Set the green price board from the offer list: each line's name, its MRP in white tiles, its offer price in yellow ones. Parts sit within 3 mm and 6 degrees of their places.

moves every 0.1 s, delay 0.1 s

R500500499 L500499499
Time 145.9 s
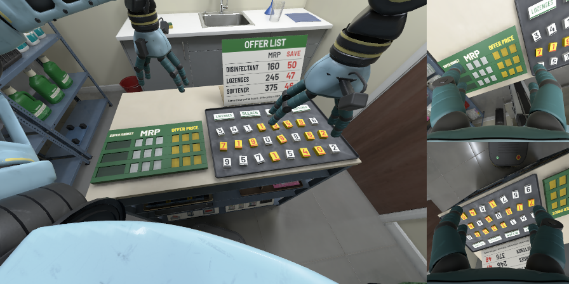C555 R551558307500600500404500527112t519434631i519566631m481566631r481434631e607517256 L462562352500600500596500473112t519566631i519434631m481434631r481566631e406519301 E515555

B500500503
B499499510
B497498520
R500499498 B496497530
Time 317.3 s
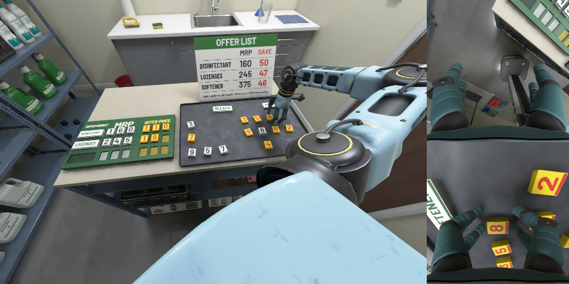C554 R576625379500600499498499400046t519469631i519531631m481531631r481469631e599544311 L380562270500600500577500564112t519566631i519434631m481434631r481566631e390520194 E460554

Rt500505500i500495500m500495500r500505500
hold
Rt500505500
Rt500508498i500489497m500488497r500512497
R500498499t500514496i500478493m500477493r500523493
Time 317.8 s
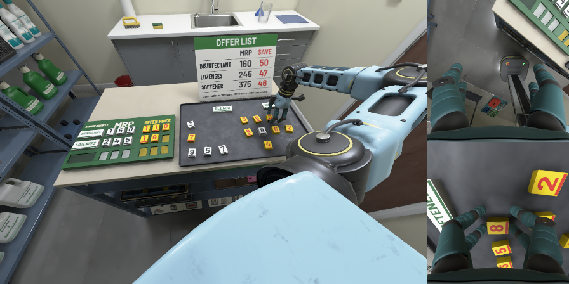C554 R576625379500600500498500400033t519475631i519525630m481526631r481473631e599544311 L380562270500600500577500564112t519566631i519434631m481434631r481566631e390520194 E460554

R500491499t500499500i500501500m500499500r500501500
R498482498
R489473495
R476469492i500506502
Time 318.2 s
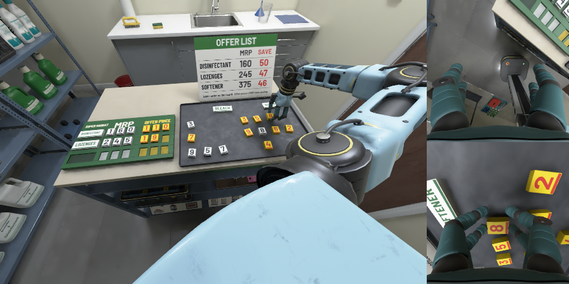C554 R575620379500600500498500400032t519475631i519523630m481527631r481473631e600543310 L380562270500600500577500564112t519566631i519434631m481434631r481566631e390520194 E460554

R461474488500499500500r500502500
R449482485m500498500
R442491483500498500500r500503500
R439495483
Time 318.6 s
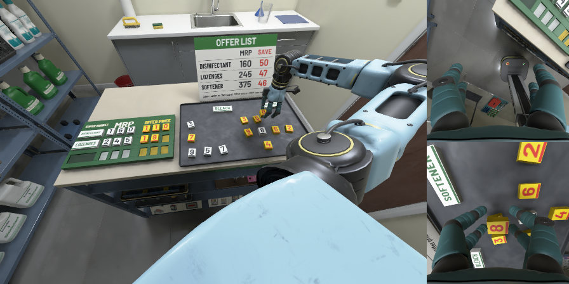C554 R562613376500600500499500400035t519475631i519526631m481527631r481473631e600542310 L380562270500600500577500564112t519566631i519434631m481434631r481566631e390520195 E460554

R438498483500498500500m500497500
R439499483500498501500r500503500
R439499482500498501500
R439499482500498501500m500496499r500504499
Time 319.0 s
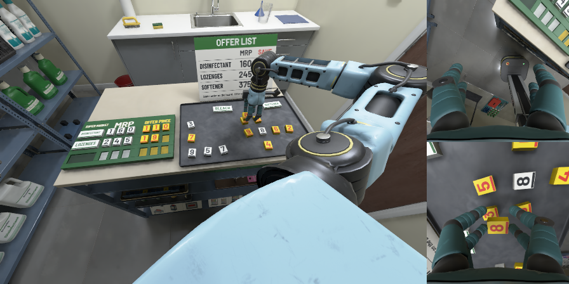C554 R540613370500600500501500400035t519475631i519526631m481527632r481473632e596546316 L380562270500600500577500564112t519566631i519434631m481434631r481566631e390520194 E460554

R439499482500498501500
R439499483500497501500
R439499483m500496499r500504499e464518528
R439499482500498500500e459518527
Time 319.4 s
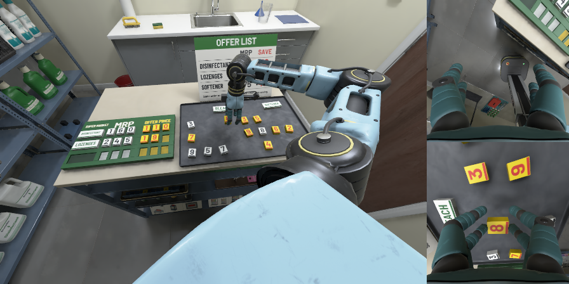C554 R516613364500600500504500400035t519475631i519526631m481527631r481474631e584555328 L381562270500600500577500564112t519566631i519434631m481434631r481566631e390520194 E460554

R439499483500498500500e457516525
R439499482500497500500m500495499
R439499483r500505499
R440499482500498501500
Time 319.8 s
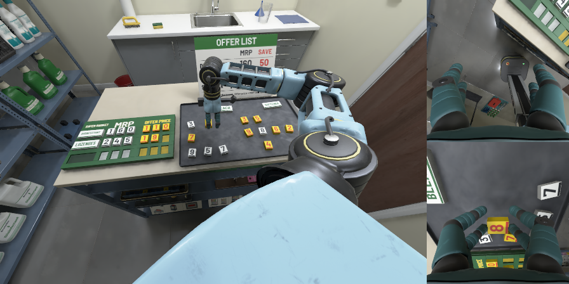C554 R497613359501600500507500400035t519475631i519526631m481526631r481474631e572559335 L381562270500600500577500564112t519566631i519434631m481434631r481566631e390520194 E460554

R440499482500498501500
R440500482500498501500
R439500483m500495498r500505498
R440501483501498501500m500494498
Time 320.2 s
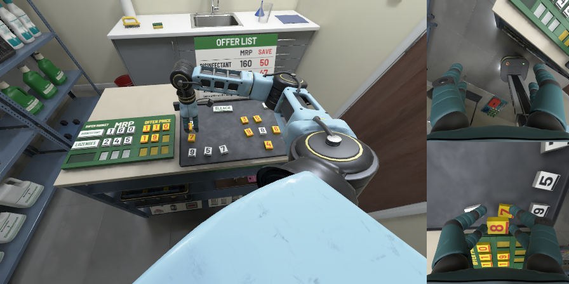C554 R473613352501600499509499400035t519475631i519526631m481526631r481474631e548564340 L381562269500600500577500564112t519566631i519434631m481434631r481566631e390520194 E460554

R445504484
R452507486r500506499
R465511490
R478512493
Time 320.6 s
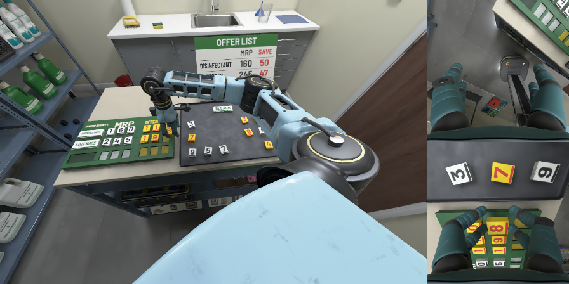C554 R455615347501600500511500401035t519475631i519526631m481526631r481473631e531566339 L381562269500600500577500564112t519566631i519434631m481434631r481566631e391520194 E460554

R491509497
Rm500494499
R501501499r500507499
hold
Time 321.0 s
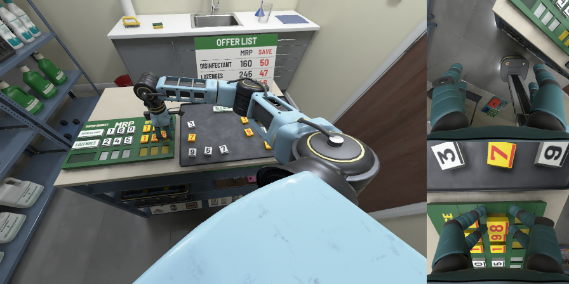C554 R452617347500600500511500401035t519475631i519526631m481526631r481474631e528567338 L381562269500600500577500564112t519566631i519434631m481434631r481566631e390520194 E460554

hold
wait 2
R502500500
hold
Rm500493500r500507499
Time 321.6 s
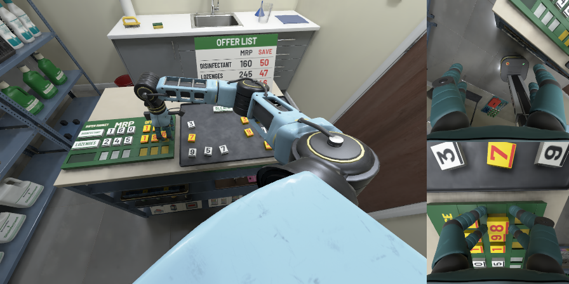C554 R452617347500600500511500401035t519475631i519526631m481526631r481474631e529567338 L381562269500600500577500564112t519566631i519434631m481434631r481566631e390520194 E460554

hold
hold
hold
R501503500500499500500t500498500i500501500m500494498r500506498
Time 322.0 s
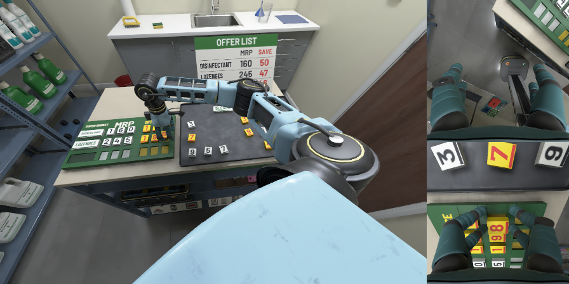C554 R452618347500600500511500401035t519475631i519526631m481526632r481474631e529567338 L381562269500600500577500564112t519566631i519434631m481434631r481566631e390520194 E460554

R501507501r500505498
R501508501m500495498
R501506501
R501506500
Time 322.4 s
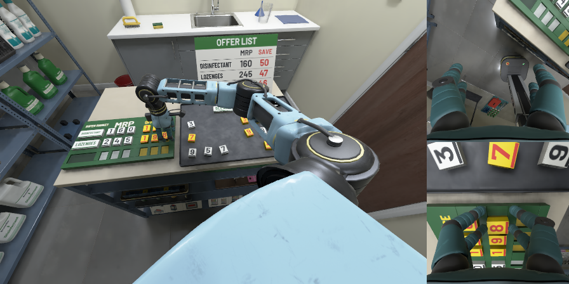C554 R452620347500600500512500401038t519473631i519527631m481526631r481474631e529567338 L381562269500600500577500564112t519566631i519434631m481434631r481566631e390520194 E460554

R501506499r500505499
R501505499
Rm500496498
hold
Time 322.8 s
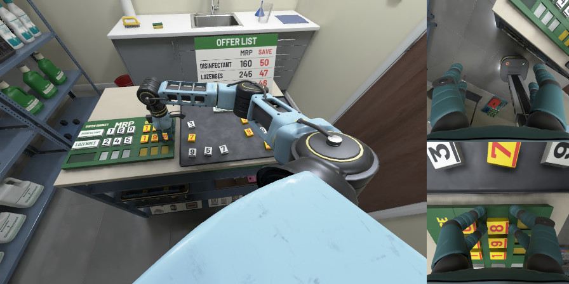C554 R452622347500600500511500401038t519473631i519527631m481526631r481474631e529568338 L381562269500600500577500564112t519566631i519434631m481434631r481566631e390520194 E460554

Rm500496499r500504500
hold
Rt500496500i500505500m500501500r500499500
Rr500498500
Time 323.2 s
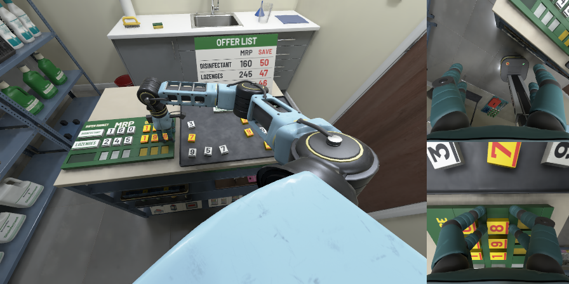C554 R452622347500600500511500401038t519473631i519527631m481527631r481474631e529568338 L381562269500600500577500564112t519566631i519434631m481434631r481566631e390520194 E460554

Ri500504500m500502500
Rm500502500r500498499
Rm500503500r500497500
R501498500
R501497500
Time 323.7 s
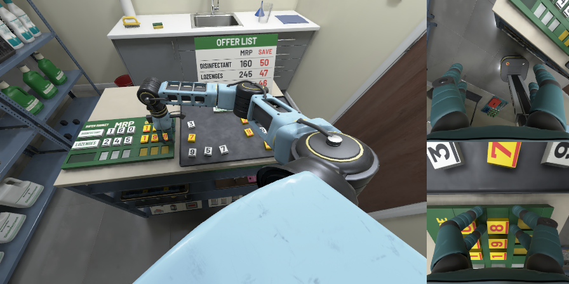C554 R452622347500600500511500401046t519469631i519531631m481530631r481470631e529568338 L381562269500600500577500564112t519566631i519434631m481434631r481566631e390520194 E460554

R501492499
R502488499r500499500
R506483501
R512481505
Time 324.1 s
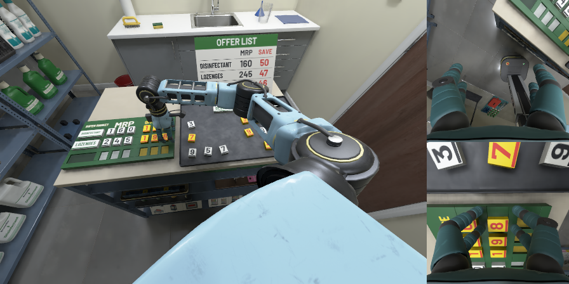C554 R452620347500600500511500401046t519469631i519531631m481530631r481469631e529568338 L381562269500600500577500564112t519566631i519434631m481434631r481566631e390520194 E460554

R525482511
R540486517
R552491522
R559495524499499500500
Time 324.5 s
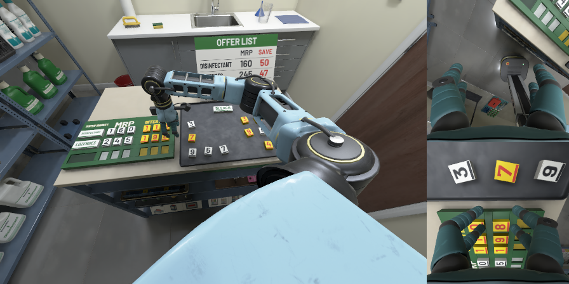C554 R462613352500600501511501401046t519469631i519531631m481531631r481469631e541565340 L381562269500600500577500564112t519566631i519434631m481434631r481566631e391520194 E460554

R562497526
R562499526
R562500527
R562500526500499499500
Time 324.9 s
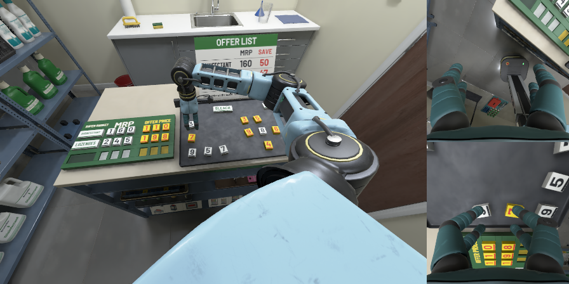C554 R483613361499600500512500401046t519469631i519531631m481531631r481469631e559562339 L381562269500600500577500564112t519566631i519434631m481434631r481566631e390520194 E460554

R562500526
R562499526
R562499526500499499500
R562499526
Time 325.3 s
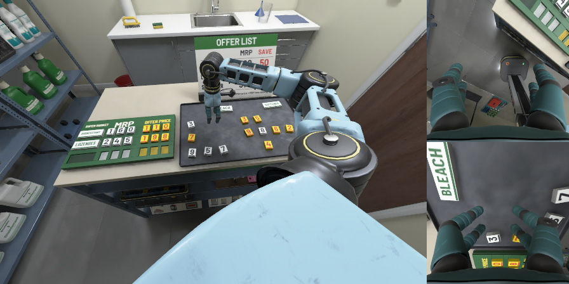C554 R502613369499600500513500401046t519469631i519531631m481531631r481469631e571559335 L381562269500600500577500564112t519566631i519434631m481434631r481566631e390520194 E460554

R562499526
R561500526500499500500
R561500526
R561500526
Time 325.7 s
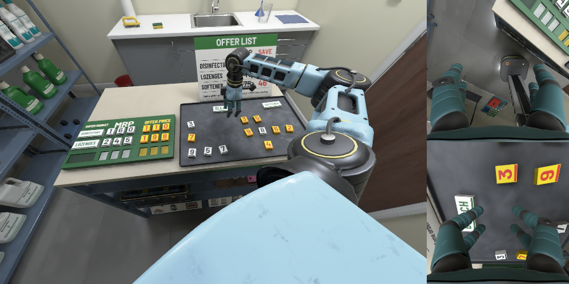C554 R524613379499600499514499401046t519469631i519531631m481531631r481469631e582555329 L381562270500600500577500564112t519566631i519434631m481434631r481566631e390520194 E460554

R562499526501499499500
R562499526
R562499526
R561499526
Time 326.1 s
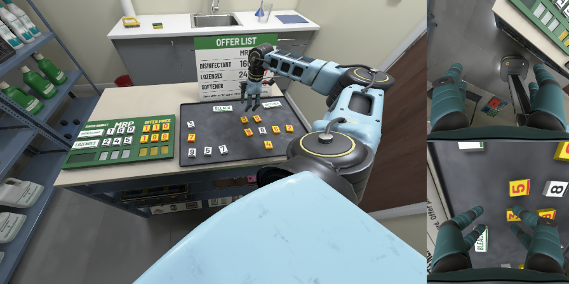C554 R546613388499600499516500401046t519469631i519531631m481531631r481469631e588552325 L381562270500600500577500564112t519566631i519434631m481434631r481566631e390520194 E460554

R561501526
R560503525501499499500
R555508523
R548513520
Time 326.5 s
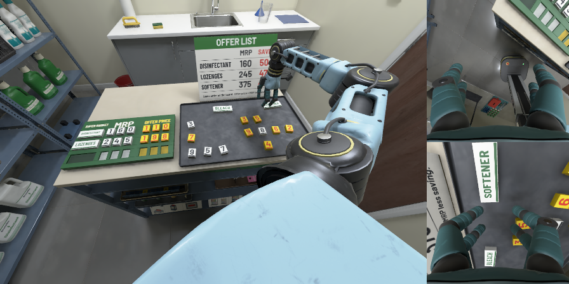C554 R570614399499600500516500401046t519469631i519531631m481531631r481469631e588552325 L380562270500600500577500564112t519566631i519434631m481434631r481566631e390520194 E460554

R534517514
R520518508
R508512503
R502506500
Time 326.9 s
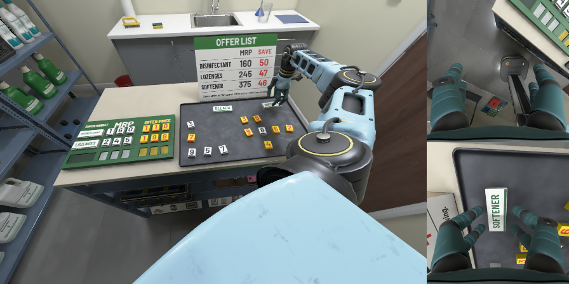C554 R581619403499600500516500401046t519469631i519531631m481531631r481469631e584555327 L380562270500600500577500564112t519566631i519434631m481434631r481566631e390520194 E460554

R500501499500500500500
hold
hold
hold
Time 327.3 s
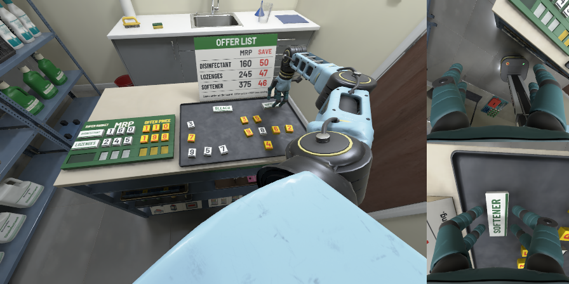C554 R582621404500600500516500401046t519469631i519531631m481531631r481469631e583556328 L380562270500600500577500564112t519566631i519434631m481434631r481566631e390520194 E460554

hold
hold
R499498497
R498498497
hold
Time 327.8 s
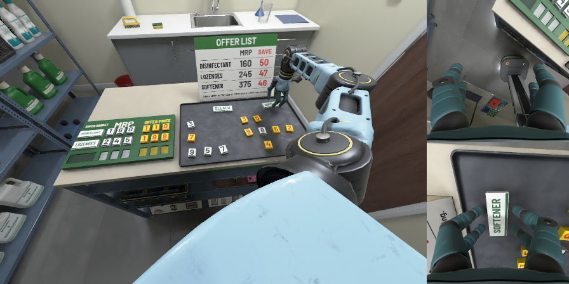C554 R582620404500600500517500401046t519469631i519531631m481531631r481469631e584556328 L380562270500600500577500564112t519566631i519434631m481434631r481566631e390520194 E460554

hold
hold
R497502498
R495506498500499500500
R495511498
